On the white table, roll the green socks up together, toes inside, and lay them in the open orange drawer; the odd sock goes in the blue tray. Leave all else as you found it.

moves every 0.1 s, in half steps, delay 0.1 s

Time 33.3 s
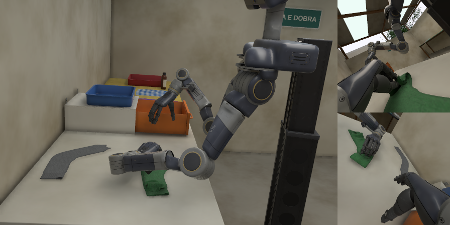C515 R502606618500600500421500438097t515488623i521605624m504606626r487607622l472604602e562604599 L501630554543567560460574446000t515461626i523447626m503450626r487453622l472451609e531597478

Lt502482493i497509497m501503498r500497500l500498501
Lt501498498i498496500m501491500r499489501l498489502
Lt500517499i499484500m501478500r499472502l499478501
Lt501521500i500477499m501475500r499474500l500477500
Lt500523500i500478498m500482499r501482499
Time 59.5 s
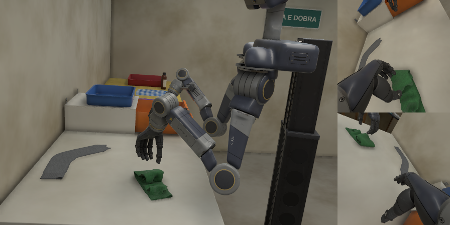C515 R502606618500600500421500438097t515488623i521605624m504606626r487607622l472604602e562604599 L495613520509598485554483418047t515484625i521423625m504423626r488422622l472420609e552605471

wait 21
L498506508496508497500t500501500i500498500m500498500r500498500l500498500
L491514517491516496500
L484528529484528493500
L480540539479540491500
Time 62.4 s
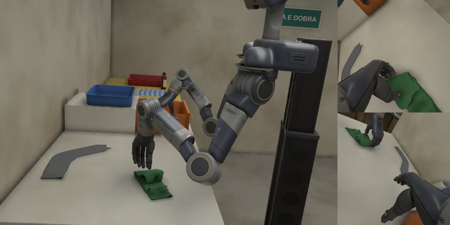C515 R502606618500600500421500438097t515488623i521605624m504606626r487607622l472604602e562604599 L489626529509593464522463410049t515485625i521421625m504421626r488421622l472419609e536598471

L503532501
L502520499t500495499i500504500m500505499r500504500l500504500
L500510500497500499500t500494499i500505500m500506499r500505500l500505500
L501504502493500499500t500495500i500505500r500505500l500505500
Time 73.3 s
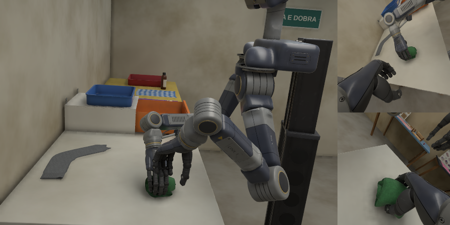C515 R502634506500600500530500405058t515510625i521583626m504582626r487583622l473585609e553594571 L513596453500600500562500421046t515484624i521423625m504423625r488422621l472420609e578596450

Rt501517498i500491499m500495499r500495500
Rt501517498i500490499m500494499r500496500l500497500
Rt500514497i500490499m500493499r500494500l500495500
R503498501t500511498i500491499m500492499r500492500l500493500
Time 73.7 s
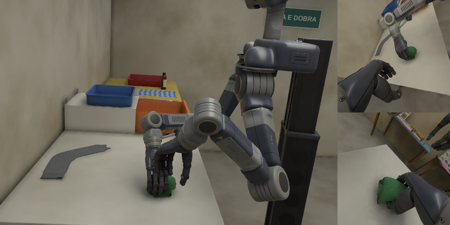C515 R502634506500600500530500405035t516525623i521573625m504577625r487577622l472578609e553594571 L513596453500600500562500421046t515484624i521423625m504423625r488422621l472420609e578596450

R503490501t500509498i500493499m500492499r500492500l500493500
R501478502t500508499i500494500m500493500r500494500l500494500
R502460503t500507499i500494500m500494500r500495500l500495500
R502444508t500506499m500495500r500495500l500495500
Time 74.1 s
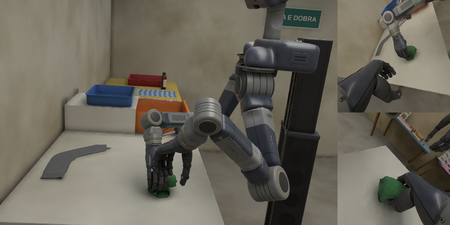C515 R502629506500600500530500405018t516534622i521565624m504568624r487568622l472569609e553594571 L513596453500600500562500421046t515484624i521423625m504423625r488422621l472420609e578596450

R501426518t500507498i500493499m500495499r500494500l500495500
R501414530t500508498m500495499l500495500
R500408537i499493498m500495499r500496499
R501412538r500497499l500498500
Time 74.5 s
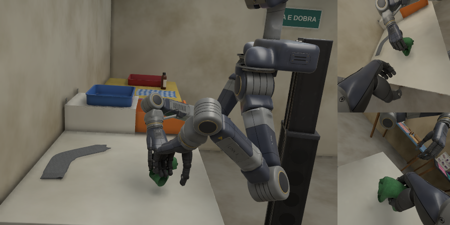C515 R502614510500600500530500405015t516534622i521563624m504564624r487563622l472564609e551592571 L513596453500600500562500421046t515484624i521423625m504423625r488422621l472420609e578596450

R502432531t500506499i500495499r500497500l500498500
R502458520t500505499i500496500m500498500r500497500
R500480509t500503500i500497500
Rt499502500i500498500r500497499l500498500
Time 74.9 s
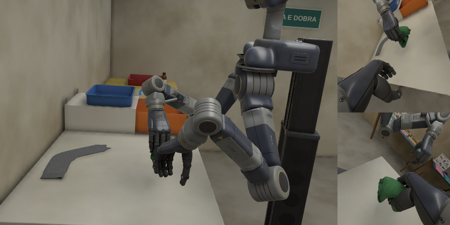C515 R502602516500600500530500405015t516533623i521563625m504563625r487561622l472562609e547590571 L513596453500600500562500421046t515484624i521423625m504423625r488422621l472420609e578596450

Rt499501500
Rt499501500r500497500
Rt499500500i500499500m500499500
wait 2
Rl500499500
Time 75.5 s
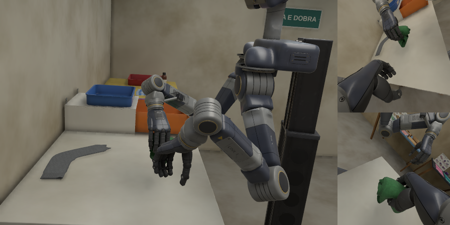C515 R501602516500600500530500405019t516529624i521563625m504563625r487559622l472560609e547589571 L513596453500600500562500421046t515484624i521423625m504423625r488422621l472420609e578596450

Rt500501500
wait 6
Rt499501500
hold
Rr501498499
hold
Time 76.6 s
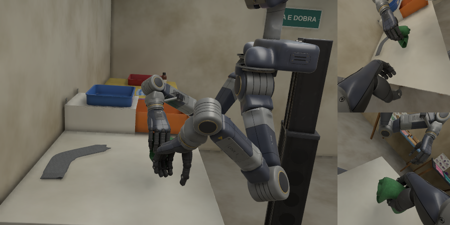C515 R501602516500600500530500405021t516528625i521563625m504562625r487558622l472559609e547589571 L513596453500600500562500421046t515484624i521423625m504423625r488422621l472420609e578596450

hold
hold
hold
hold
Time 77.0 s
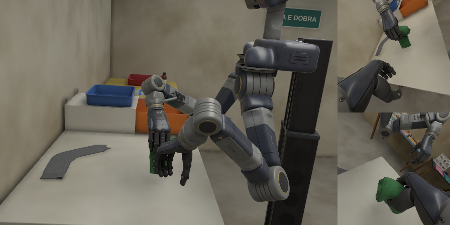C515 R501602516500600500530500405021t516527625i521563625m504562625r488558622l472559609e547589571 L513596453500600500562500421046t515484624i521423625m504423625r488422621l472420609e578596450

hold
hold
hold
hold
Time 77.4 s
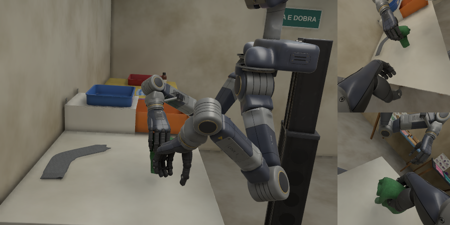C515 R501602516500600500530500405021t516527625i521563625m504562625r488558622l472559609e547589571 L513596453500600500562500421046t515484624i521423625m504423625r488422621l472420609e578596450

hold
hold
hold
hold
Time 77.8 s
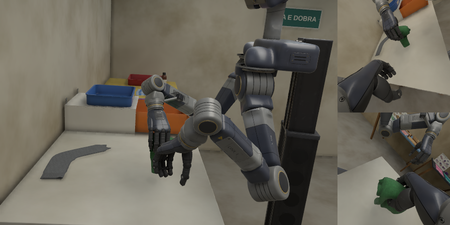C515 R501602516500600500530500405021t516527625i521563625m504562625r488558622l472559609e547589571 L513596453500600500562500421046t515484624i521423625m504423625r488422621l472420609e578596450

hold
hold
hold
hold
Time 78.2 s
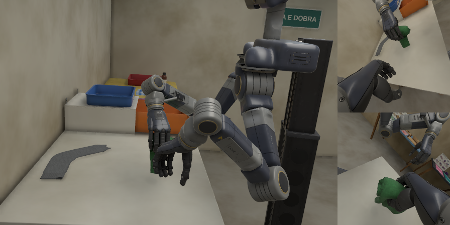C515 R501602516500600500530500405021t516527625i521563625m504562625r488558622l472559609e547589571 L513596453500600500562500421046t515484624i521423625m504423625r488422621l472420609e578596450

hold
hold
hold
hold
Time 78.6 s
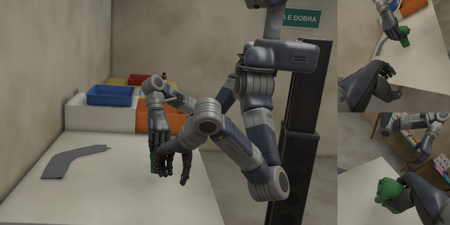C515 R501602516500600500530500405021t516527625i521563625m504562625r488558622l472559609e547589571 L513596453500600500562500421046t515484624i521423625m504423625r488422621l472420609e578596450

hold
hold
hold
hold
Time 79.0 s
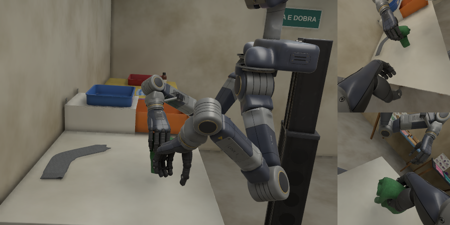C515 R501602516500600500530500405021t516527625i521563625m504562625r488558622l472559609e547589571 L513596453500600500562500421046t515484624i521423625m504423625r488422621l472420609e578596450

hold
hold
R502494520500506500500r500499500
R498490542500510500500t499503499r500501500l500501500
R494482575500518500500r500503500l500504500e507516521
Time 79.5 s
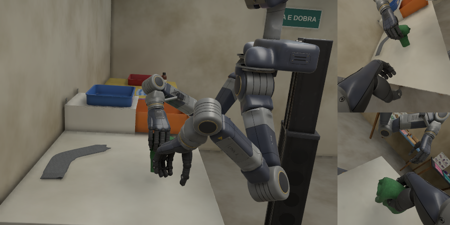C515 R501601518500600500528500404021t516527625i521563625m504562625r488558622l472559609e547590572 L513596453500600500562500421046t515484624i521423625m504423625r488422621l472420609e578596450

R490476604500526500500i500499500m500500501r500505500l501506500e507518528
R490472620500530500500t500503500i500499500e500518546
R487470624500530500500t500503500i500499500m501500500r500503499e489514582
R487470624500530500500t500504500i500500499l500501500e482508611
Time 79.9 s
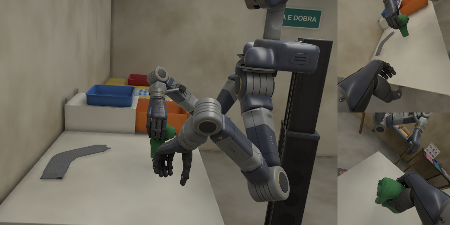C515 R499596541500600499508499400020t515529625i521563626m504563626r487563622l473564609e549594579 L513596453500600500562500421046t515484624i521423625m504423625r488422621l472420609e578596450

R488470626502532499500e488500617
R488470626502532499500e493494610
R488470626500530500500t500503499i500499500r500499500e499488604 L503498501
R488472626500530500500t500503499e504484597
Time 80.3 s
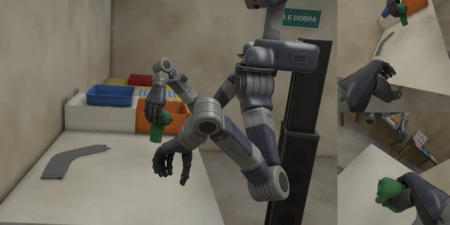C515 R496590568499600500485500401019t515530625i521564625m504563626r487564621l473565609e546594603 L513596453500600500562500421046t515484624i521423625m504423625r488422621l472420609e578596450

R488470626500532500500e509480589
R488470626499532498500i500498500e511476581
R488470626499532498500m499499499e515472583
R487470624500532500500e522464593
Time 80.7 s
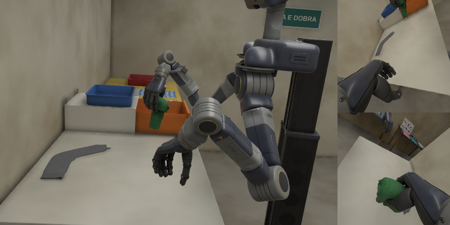C515 R492582599500600499459499409018t515531624i521563625m504563625r487564621l473565609e549589627 L513596453500600500562500421046t515484624i521423625m504423625r488422621l472420609e578596450

R487472624502532499500e533454600
R490476625500532500500e544448599
R492480624501532502500e552448592
R493488623501532502500t501503500m500499500e548456569
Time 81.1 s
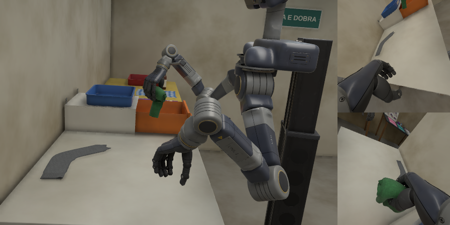C515 R490578622500600499440499420018t514531624i521563625m503563625r487564621l473565609e555581644 L513596453500600500562500421046t515484624i521423625m504423625r488422621l472420609e578596450

R494494620500534500500e535470542
R495498618500534500500m501498500r500499501e525480527
R495500618500534500500e517480522
R495498618501536502500t501503499r500499500e514478522
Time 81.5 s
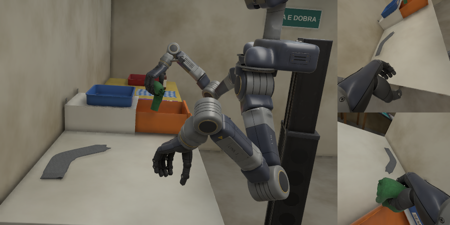C515 R488577652500600499420499440017t515531625i521563625m504563625r487564622l473565609e565573656 L513596453500600500562500421046t515484624i521423625m504423625r488422621l472420609e578596450

R497500617503534501500i499498500
R495506610503532501500t502503499
R496516599501528502500
R496538578500518500500i500499500
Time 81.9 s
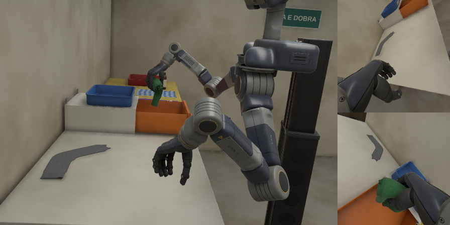C515 R487579676500600499408499461017t515531624i520562626m504562625r487563622l473565609e567568660 L513596453500600500562500421046t515484624i521423625m504423625r488422621l472420609e578596450

R498560558502508499500t501502499
R499572544
R499576535i500499499
R499574523m499500499
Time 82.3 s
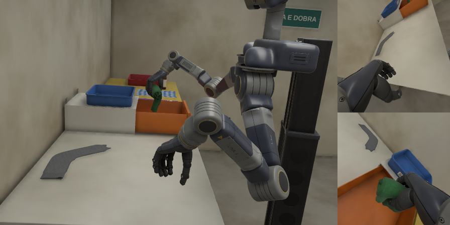C515 R486594688500600499407500464017t516531624i521563626m504562625r487563622l473565609e567570659 L513596453500600500562500421046t515484624i521423625m504423625r488422621l472420609e578596450

R502570512t500502500
R506560506
R511554503
R519544505i501499500
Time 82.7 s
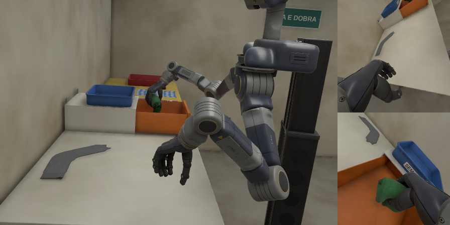C515 R487606690500600500407500464018t515531624i521563625m503563625r487563622l473565609e567573657 L513596453500600500562500421046t515484624i521423625m504423625r488422621l472420609e578596450

R530538508
R535532513m501499500
R536532512t500502500
R536532512
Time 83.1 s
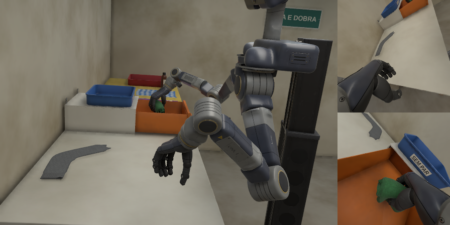C515 R493615692500600500407500464018t515531624i522563625m504563625r487563622l473565609e571578655 L513596453500600500562500421046t515484624i521423625m504423625r488422621l472420609e578596450

R535532513
R532534512m500499500
R528534509
R519536505t499502499i499499499
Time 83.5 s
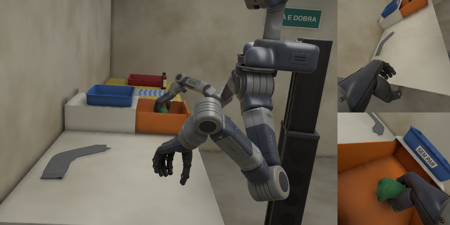C515 R500624695500600500407500464018t515531625i522563625m504563625r487563622l473565609e576582654 L513596453500600500562500421046t515484624i521423625m504423625r488422621l472420609e578596450

R511534503i499499500
R504524500i499499500
R502516499
Rm499499500
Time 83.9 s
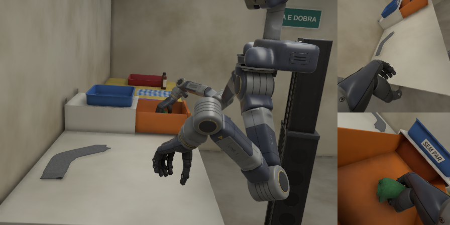C515 R502630695500600500407500464018t515531624i521563626m504563625r487563622l473565609e576583653 L513596453500600500562500421046t515484624i521423625m504423625r488422621l472420609e578596450

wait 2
R502500499t501502500m500499500
hold
R503500496
hold
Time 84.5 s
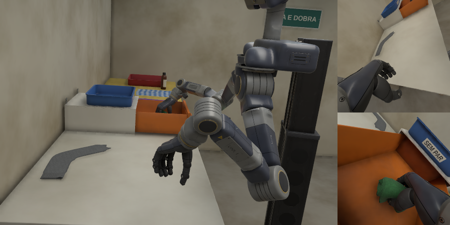C515 R501630695500600500407500464018t515531624i521563625m503563626r487563622l473565609e576583652 L513596453500600500562500421046t515484624i521423625m504423625r488422621l472420609e578596450

Rm501499500
Ri501499499
hold
Rt500503499
Rt500499499i500502500m500503499r500503500l500503500
Rt500489499i500512500m500513499r500509500l500511500
R499498498t500478500i500523500m500519499r500516500l499518500
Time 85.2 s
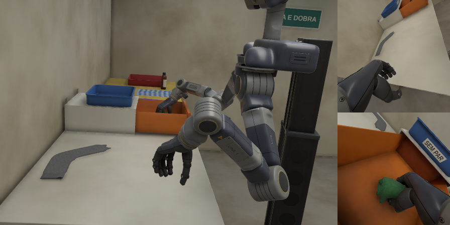C515 R502630695500600500407500464018t515531624i522563625m504563626r487564622l473566609e576584652 L513596453500600500562500421046t515484624i521423625m504423625r488422621l472420609e578596450

Rt501468499i500529499m500521500r500523500l500521500
Rt500473500i499526500m500521501r500527500l500521497
Rt500482500i499513500m500520500r500521500l501514496
Ri500506500r500512499l500510496
